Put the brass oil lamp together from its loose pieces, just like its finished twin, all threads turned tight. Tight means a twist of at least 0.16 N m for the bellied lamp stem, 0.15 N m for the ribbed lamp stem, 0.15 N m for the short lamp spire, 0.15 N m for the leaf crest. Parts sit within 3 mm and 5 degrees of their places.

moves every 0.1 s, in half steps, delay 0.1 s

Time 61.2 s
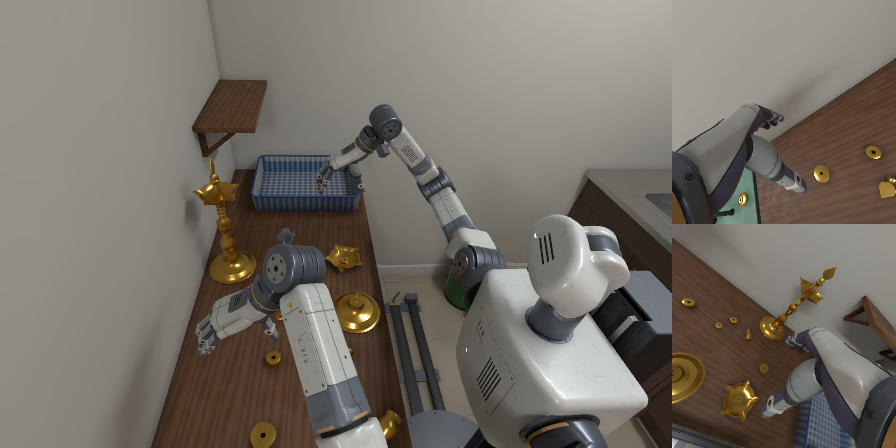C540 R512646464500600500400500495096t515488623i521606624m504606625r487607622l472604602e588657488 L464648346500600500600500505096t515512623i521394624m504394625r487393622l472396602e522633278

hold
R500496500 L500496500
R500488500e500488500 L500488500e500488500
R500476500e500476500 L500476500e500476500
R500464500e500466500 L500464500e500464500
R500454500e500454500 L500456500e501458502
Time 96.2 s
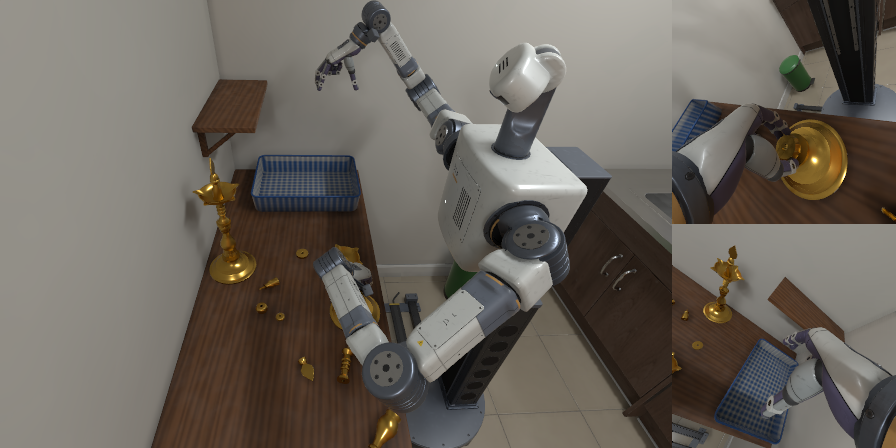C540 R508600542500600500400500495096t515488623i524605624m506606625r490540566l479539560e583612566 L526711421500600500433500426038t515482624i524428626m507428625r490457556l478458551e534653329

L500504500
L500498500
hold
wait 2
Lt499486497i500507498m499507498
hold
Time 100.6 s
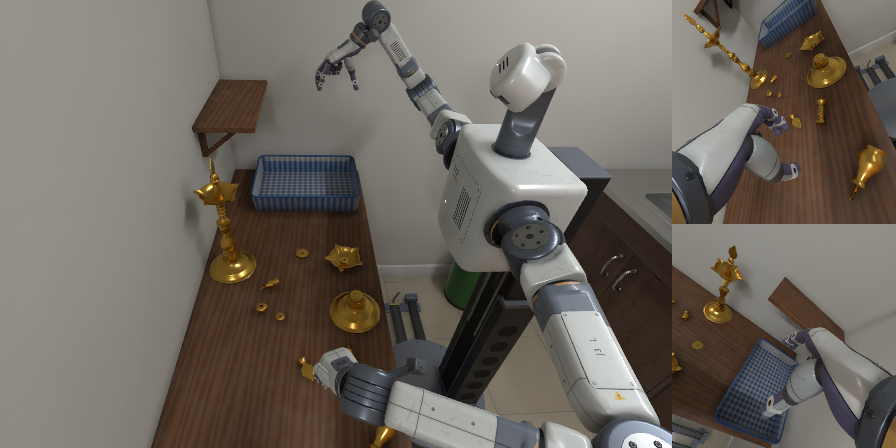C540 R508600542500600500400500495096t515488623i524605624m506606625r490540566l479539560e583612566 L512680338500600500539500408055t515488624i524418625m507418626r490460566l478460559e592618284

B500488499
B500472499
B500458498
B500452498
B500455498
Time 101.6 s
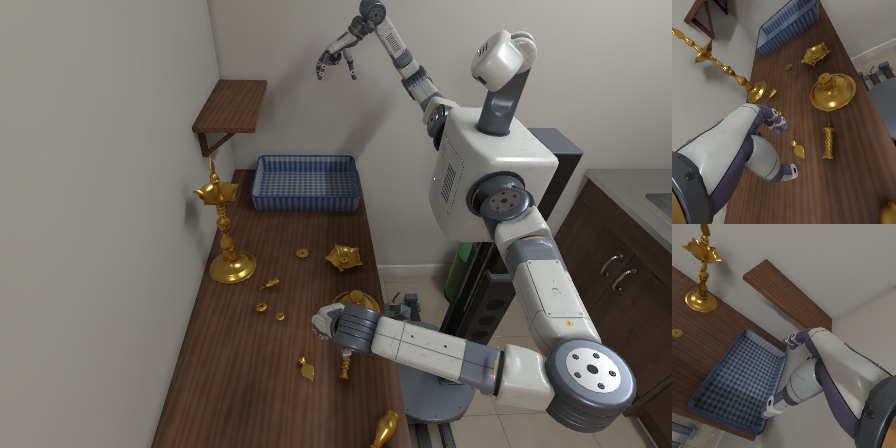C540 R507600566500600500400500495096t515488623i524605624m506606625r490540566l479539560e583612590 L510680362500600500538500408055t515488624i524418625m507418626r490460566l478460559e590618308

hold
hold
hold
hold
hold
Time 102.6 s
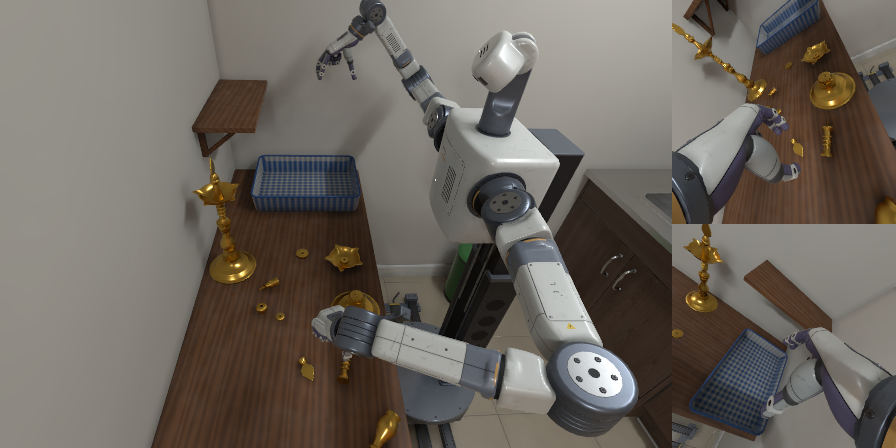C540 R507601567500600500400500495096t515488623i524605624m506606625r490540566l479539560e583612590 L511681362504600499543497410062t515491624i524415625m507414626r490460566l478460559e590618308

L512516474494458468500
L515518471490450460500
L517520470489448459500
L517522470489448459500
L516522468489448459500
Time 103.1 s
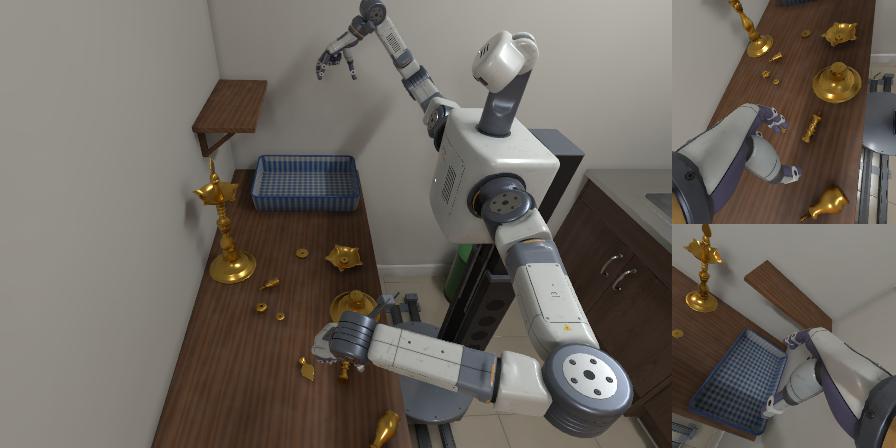C540 R507600567500600500400500495096t515488623i524605624m506606625r490540566l479539560e583612590 L515685356534594500569474433065t515493624i524413625m507413626r490460566l478460559e589619308

L518522467489448459500
L517522466489448459500
L517522466489448459500
L517524466488448459500
L519524465488448459500
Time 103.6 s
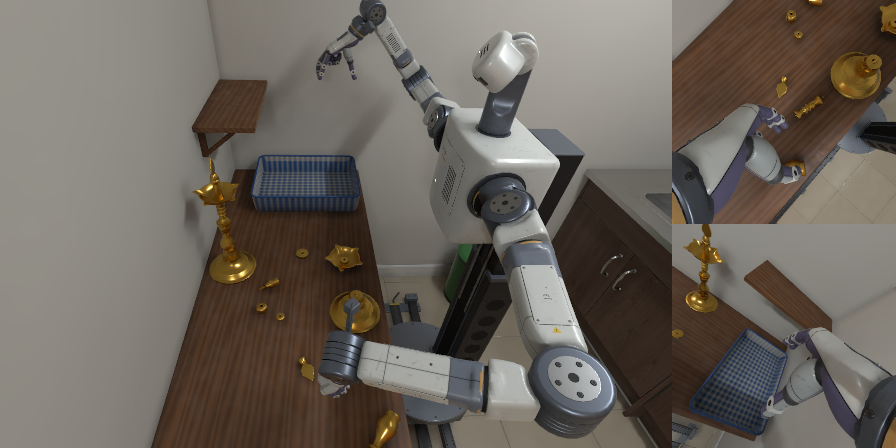C540 R507600567500600500400500495096t515488623i524605624m506606625r490540566l479539560e583612590 L522691346566573518575438477065t515493624i524413625m507413626r490460566l478460559e585622309

L521522466489448459500
L521522466488448461500
L520522466487448462500
L518520472481446469500
L516516477473446475500
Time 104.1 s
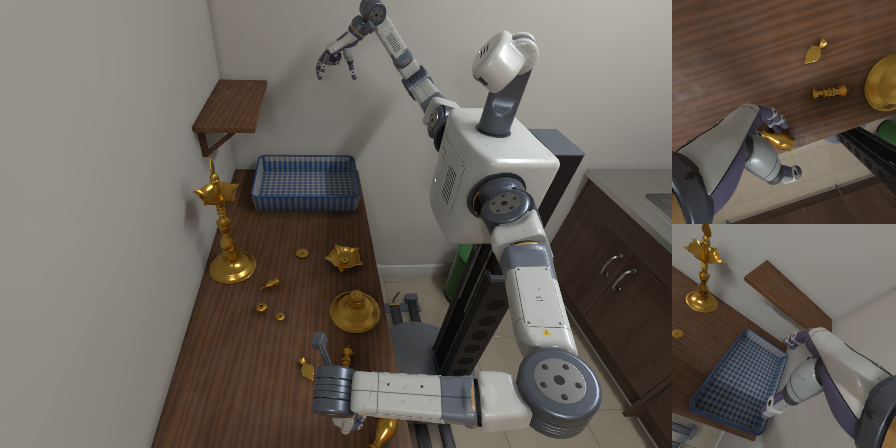C540 R507600567500600500400500495096t515488623i524605624m506606625r490540566l479539560e583612590 L527696339572553545551416518065t515493624i524413625m507413626r490460566l478460559e583624310

L514512482465448481500
L514510487461448483500
L512510488460448486500
L512510488460448486500
L510510489459448484500
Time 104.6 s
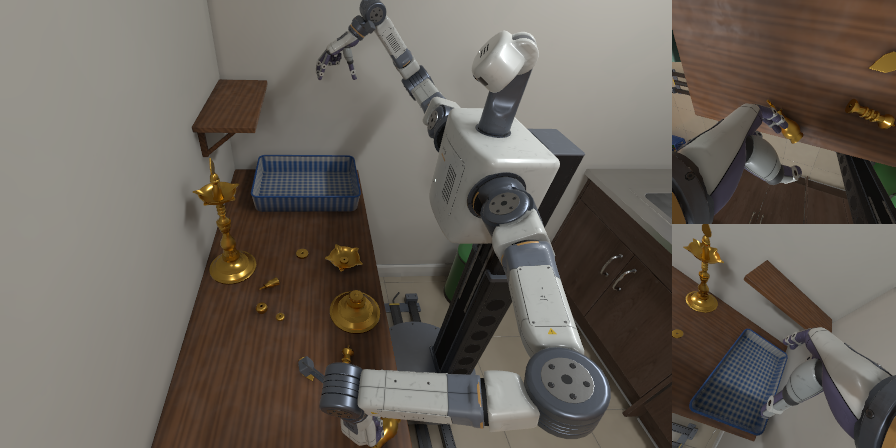C540 R507600567500600500400500495096t515488623i524605624m506606625r490540566l479539560e583612590 L530699335556561557519424562065t515493624i524413625m507413626r490460566l478460559e585623309

L510510489459448484500
L510510489459448484500
L513510490460446486500e487500501
L511510490460448486500
L510508489460448486500
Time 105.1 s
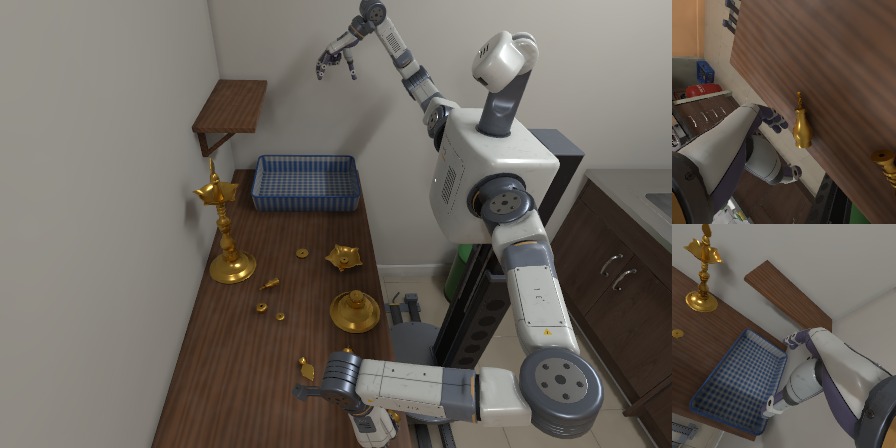C540 R507600567500600500400500495096t515488623i524605624m506606625r490540566l479539560e583612590 L532702332538575554474452584065t515493624i524413625m507413626r490460566l478460559e583623310

L511510490459446484500
L512510492459448484500
L509510491459448484500
L510512493462450485500
L510518498468456488500
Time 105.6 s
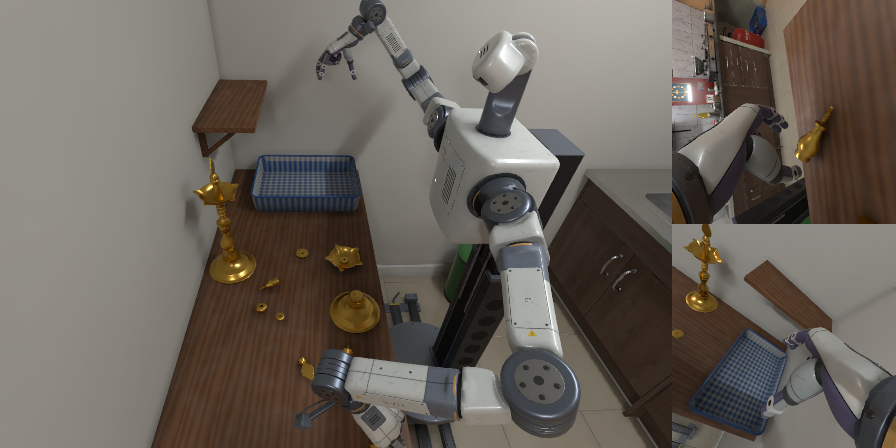C540 R507600567500600500400500495096t515488623i524605624m506606625r490540566l479539560e583612590 L534705329527588540432488572065t515493624i524413625m507413626r490460566l478460559e578627311

L512526501475466490500
L511532506484480494500
L509532509
L506524508498498501500
L504512505
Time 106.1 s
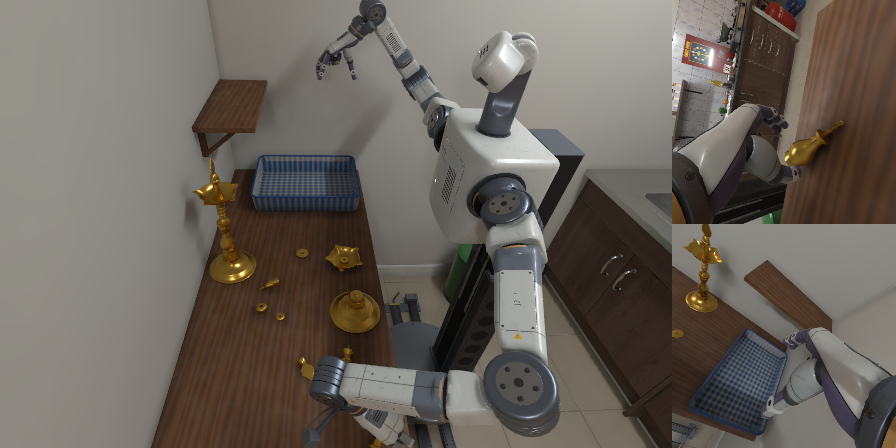C540 R507600567500600500400500495096t515488623i524605624m506606625r490540566l479539560e583612590 L537712331525591532420500560065t515493624i524413625m507413626r490460566l478460559e575631313

hold
L500502500
hold
hold
hold
hold
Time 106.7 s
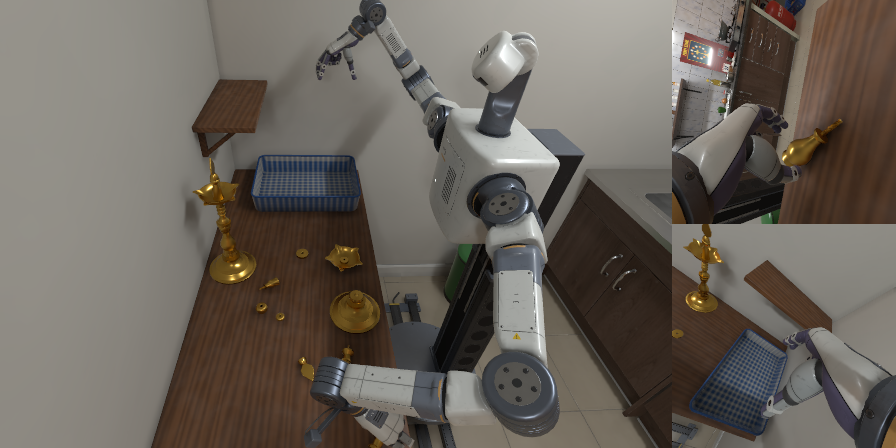C540 R507600567500600500400500495096t515488623i524605624m506606625r490540566l479539560e583612590 L537713331524591532420500560065t515493624i524413625m507413626r490460566l478460559e575631313

hold
L501502502
L502506504
L504510505
L504510505
L504510503
L502510504
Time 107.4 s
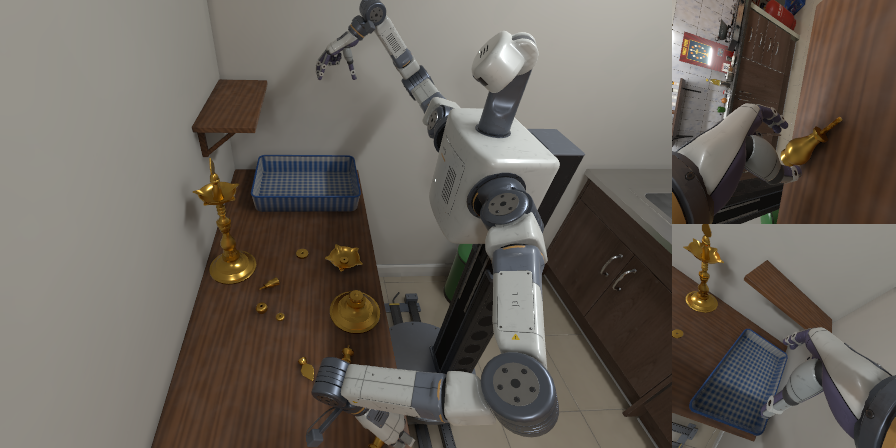C540 R507600567500600500400500495096t515488623i524605624m506606625r490540566l479539560e583612590 L538715332524591532420500560065t515493624i524413625m507413626r490460566l478460559e575632313

L502512504
L502512504
L504510503
L504510503
L504510505
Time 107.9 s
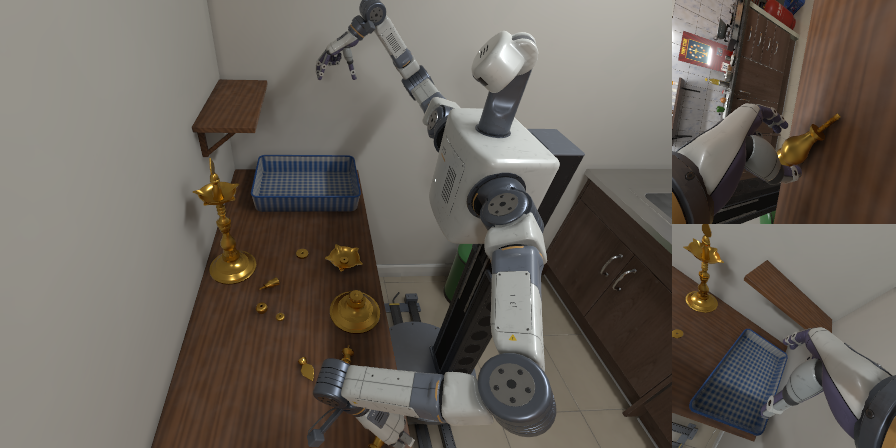C540 R507600567500600500400500495096t515488623i524605624m506606625r490540566l479539560e583612590 L538718333524591532420500560065t515493624i524413625m507413626r490460566l478460559e575633313

L503512505
L502512504
L502510504
L504510503
L504510505
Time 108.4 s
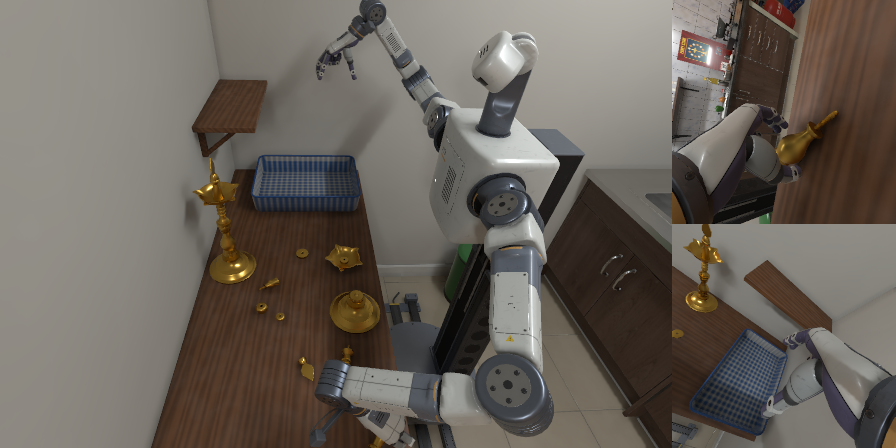C540 R507600567500600500400500495096t515488623i524605624m506606625r490540566l479539560e583612590 L539721334525591532420500560065t515493624i524413625m507413626r490460566l478460559e574635314

L502510504500498500500
L502510504
L502512504
L504508503
hold
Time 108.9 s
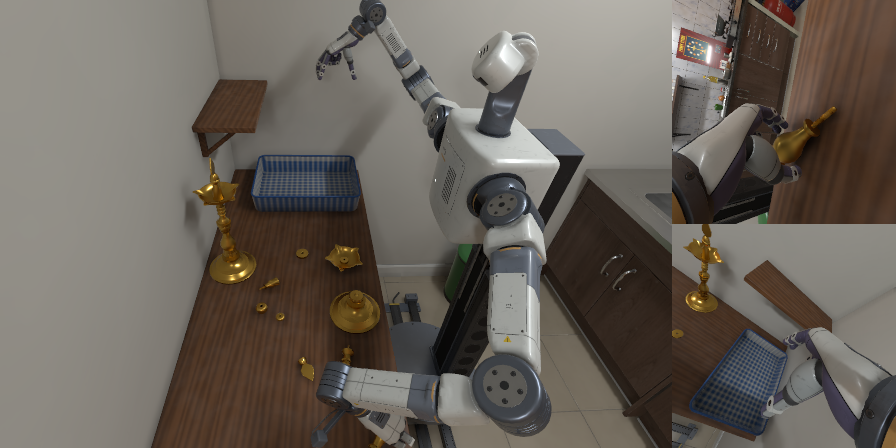C540 R507600567500600500400500495096t515488623i524605624m506606625r490540566l479539560e583612590 L540723335524591533420500560065t515493624i524413625m507413626r490460566l478460559e574636314

hold
hold
Lt500494500i500505500m500505500
hold
Li500505500m500505500
Lt500496500i500505500m500505500
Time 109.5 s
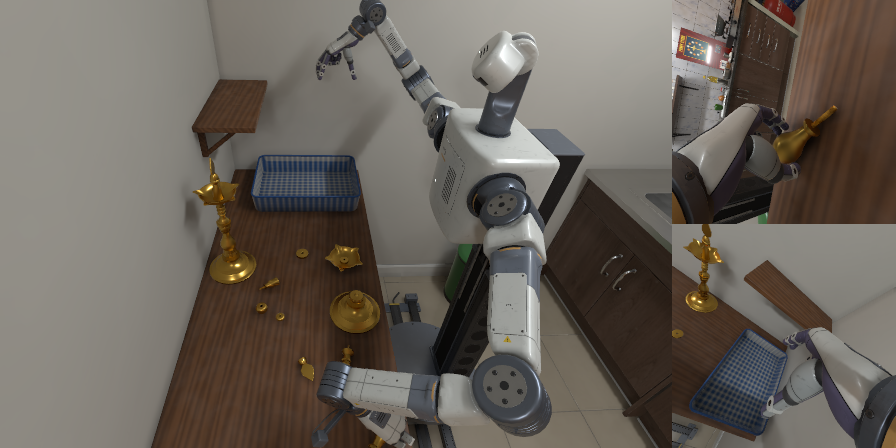C540 R507600567500600500400500495096t515488623i524605624m506606625r490540566l479539560e583612590 L540723335524591533420500560055t515488624i524418625m507418626r490460566l478460559e574636314

Lt500496500i500505500m500505500
Lt500496500i500505500m500506500
Lt500496500i500505500m500506500
Lt500501500i500505500m500506500
Li500505500m500501500
Lt500490498m499505498r500500499
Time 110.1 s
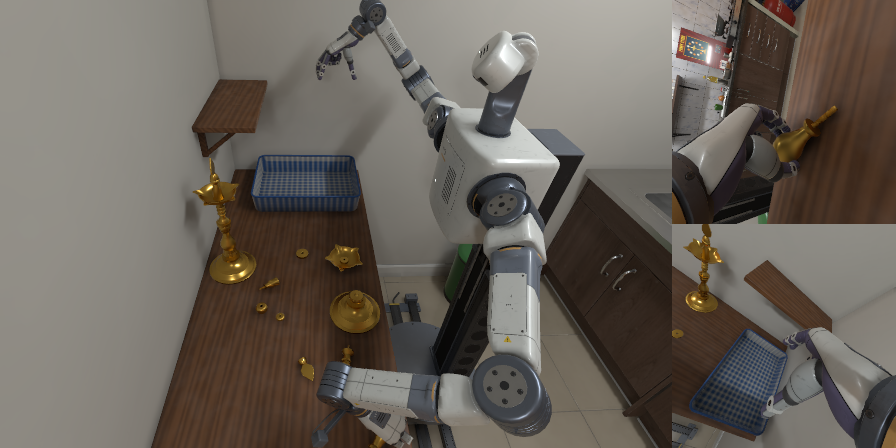C540 R507600567500600500400500495096t515488623i524605624m506606625r490540566l479539560e583612590 L540723335524591533420500560046t515487625i524426626m507425626r490460566l478460559e574636314

Lt501477496i499507498m499508497r500500497l501500498
Lt502468492i498512497m499513495
Lt502470493r500500497l501500497
Lt502471493i498515497m500515496r500500497
Li499515497l500500498
Lr500500497l500500498
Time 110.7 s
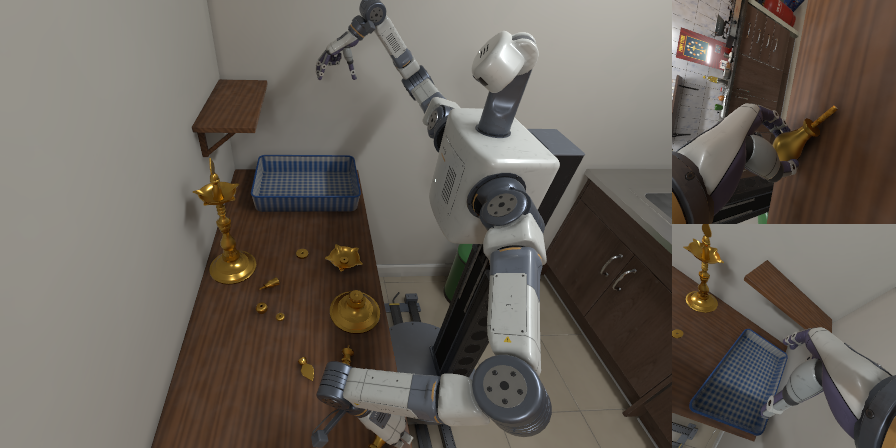C540 R507600567500600500400500495096t515488623i524605624m506606625r490540566l479539560e583612590 L540723335524591533420500560042t515483624i524426625m506426625r490460561l479460556e574636314

hold
L498500501r500499497l500499498
Le505510502
Lr500499498l500499498e511520504
Le515526504
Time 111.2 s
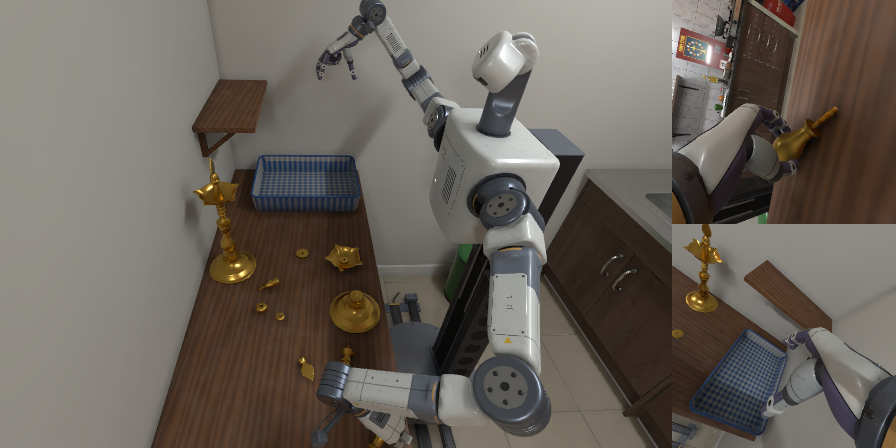C540 R507600567500600500400500495096t515488623i524605624m506606625r490540566l479539560e583612590 L540723335524591533420500560042t515483624i524427625m506426625r490459558l478459553e575638314

Lr500499498l500499498e515526504
Le516528506
Le517530508
Lr499498499e517530508
Le516532510
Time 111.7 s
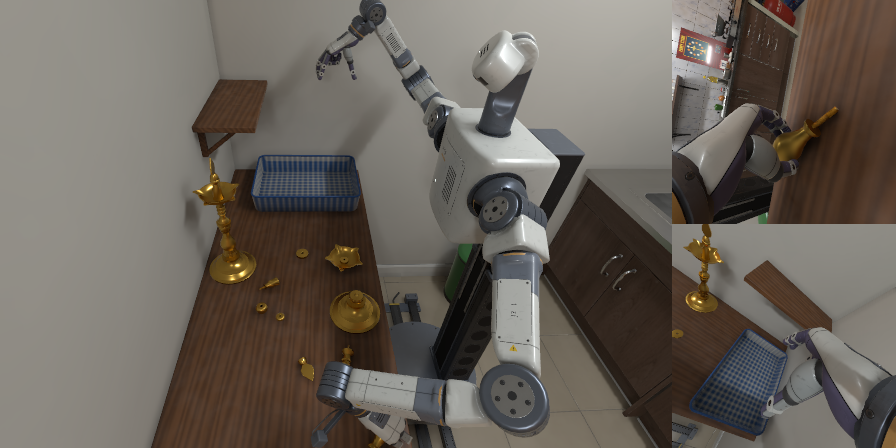C540 R507600567500600500400500495096t515488623i524605624m506606625r490540566l479539560e583612590 L540723335524591533420500560042t515483624i524427625m506426625r490458556l478458551e579645316

Le516532510
L500494500
L500486500
L499470503501502502500
L498454505504504503500
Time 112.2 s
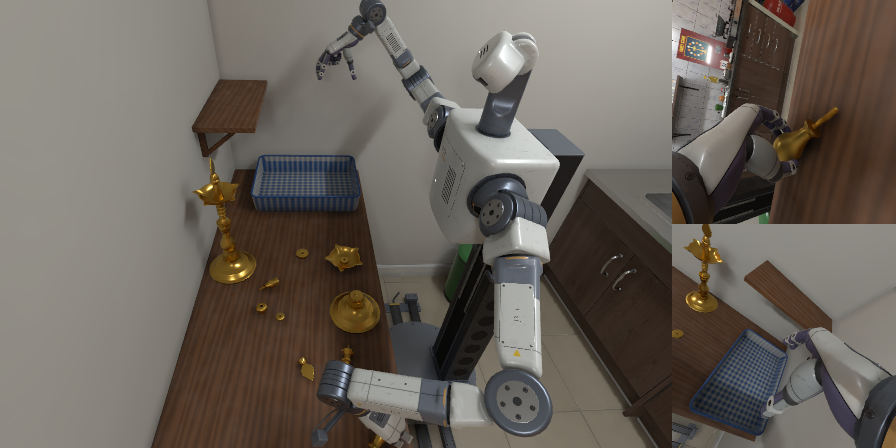C540 R507600567500600500400500495096t515488623i524605624m506606625r490540566l479539560e583612590 L540721335524591533420499560042t515483624i524427625m506426625r490457556l478458551e582648316

L494448511513512509500
L492456521526520519500
L489468529536528525500
L488474535542532529500
L484476536543532531500
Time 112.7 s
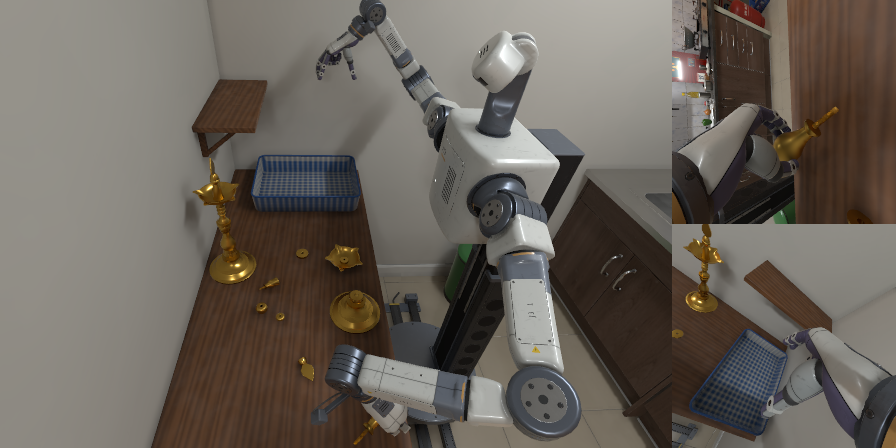C540 R507600567500600500400500495096t515488623i524605624m506606625r490540566l479539560e583612590 L537711342517585551435471571042t515483624i524427625m506426625r490457556l478458551e587638312

L485478538546534532500
L485478538546534532500
L483478539544534532500
L482478537544534532500
L482480537543534531500
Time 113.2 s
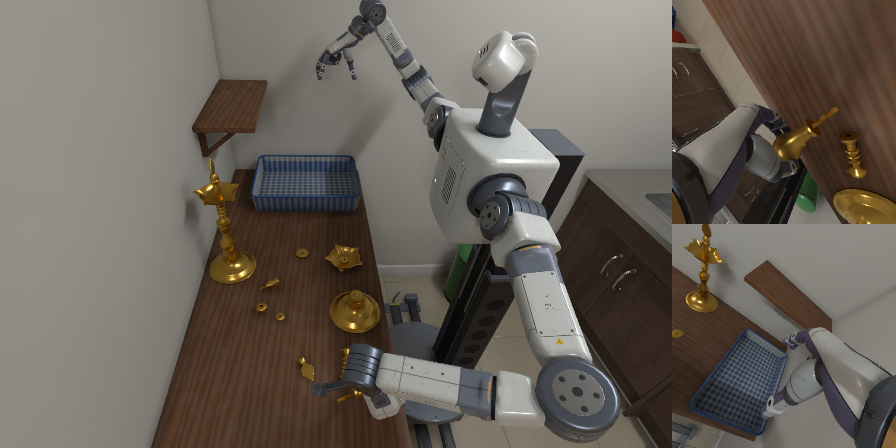C540 R507600567500600500400500495096t515488623i524605624m506606625r490540566l479539560e583612590 L533705353516563576472429565042t515483624i524426626m506426626r490457556l478458551e593627309

L480480538543534531500
L481480540546532532500
L481480540547534533500
L481480540544534532500
L482480546540532534500
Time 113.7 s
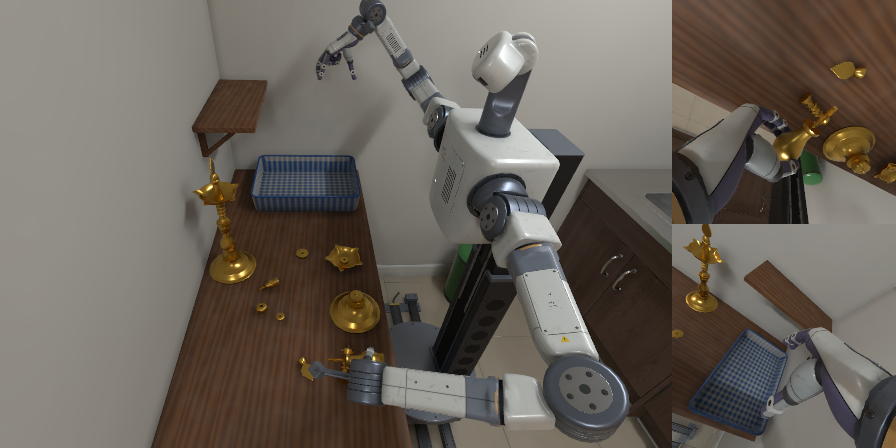C540 R507600567500600500400500495096t515488623i524605624m506606625r490540566l479539560e583612590 L528699364528535589511406533042t515483624i524426626m506425626r490457556l478458551e594628309

L484482550537528536500
L490484558527518543500
L496486566516504552500
L502488574508494558500
L505490582502488561500
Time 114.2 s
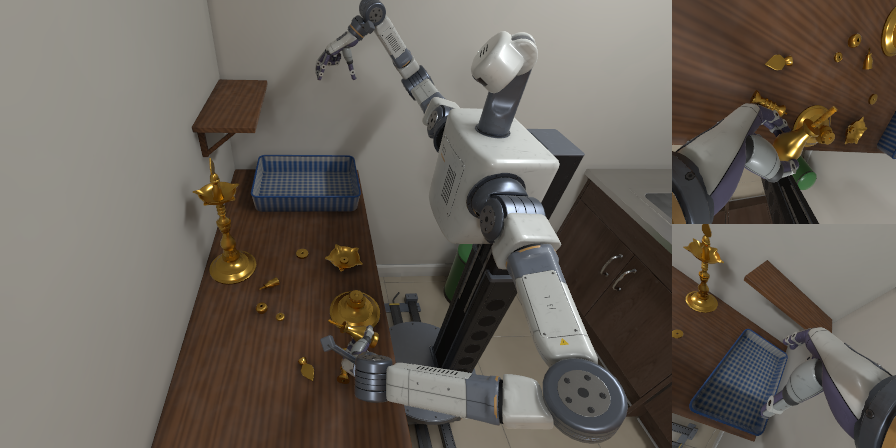C540 R507600567500600500400500495096t515488623i524605624m506606625r490540566l479539560e583612590 L526695380527529592552415511042t515482624i524426626m506425626r490457556l478458551e596625309

L507492576500486557500
L506492565500486551500
L504494556499488545500
L503494545500492533500
L504494531502494523500t504471492i497515496
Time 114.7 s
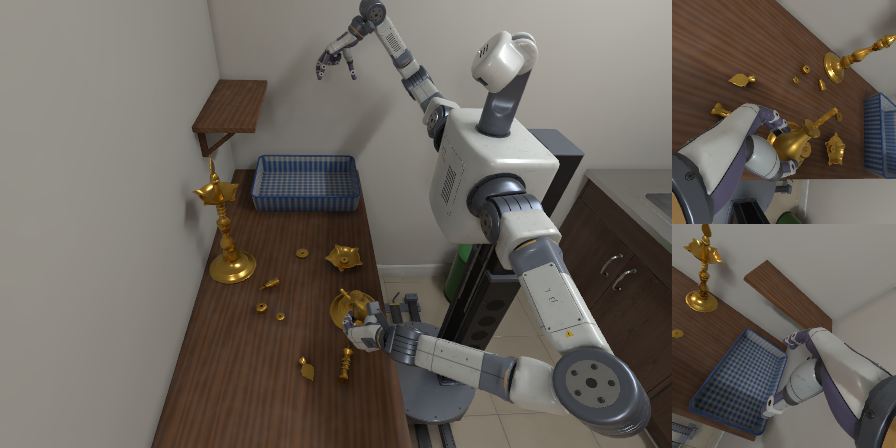C540 R507600567500600500400500495096t515488623i524605624m506606625r490540566l479539560e583612590 L526694396503536593581444519042t514482624i524426626m506425626r490457556l478458551e597622308

L503496525501496517500
L502496523502498514500
L502496523501498515500e527544510
L503496521501496515500e535548512
L501498517501496515500e540550514
